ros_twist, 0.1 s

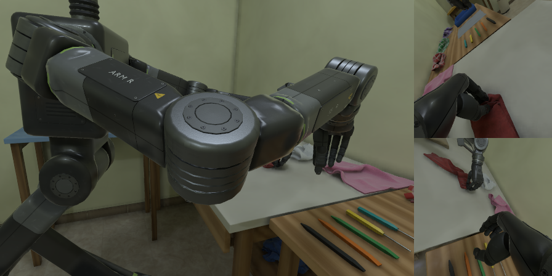R 570 -181 942, 0 0 -100, 53 85 0, 37, tips 15 21 124, 21 73 125, 4 73 125, -12 73 122, -28 75 109. L 609 141 817, -1 4 -100, -34 94 4, 3, tips 14 -34 125, 21 -51 126, 4 -52 126, -13 -49 122, -28 -55 109. Base. Camera 235 -663 1139, 13 96 -26, 99 -12 4

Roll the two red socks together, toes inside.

right_twist: {linear: {x: 0.000, y: 0.000, z: 0.000}, angular: {x: 0.00, y: 0.00, z: 0.00}}
right_gripper: {position: 0.037}
right_thumb: {thumb_x: 0.000, thumb_y: 0.000, thumb_z: 0.000}
right_index: {index_x: 0.000, index_y: 0.000, index_z: 0.000}
right_middle: {middle_x: 0.000, middle_y: 0.000, middle_z: 0.000}
right_ring: {ring_x: 0.000, ring_y: 0.000, ring_z: 0.000}
right_little: {little_x: 0.000, little_y: 0.000, little_z: 0.000}
left_twist: {linear: {x: -0.003, y: 0.005, z: 0.001}, angular: {x: 0.00, y: 0.00, z: 0.00}}
left_gripper: {position: 0.000}
left_thumb: {thumb_x: 0.000, thumb_y: -0.021, thumb_z: -0.007}
left_index: {index_x: 0.003, index_y: -0.021, index_z: 0.001}
left_middle: {middle_x: 0.000, middle_y: 0.000, middle_z: 0.000}
left_ring: {ring_x: 0.000, ring_y: 0.000, ring_z: 0.000}
left_little: {little_x: 0.000, little_y: 0.020, little_z: 0.007}
cmd_vel: {linear: {x: 0.000, y: 0.000}, angular: {z: 0.00}}
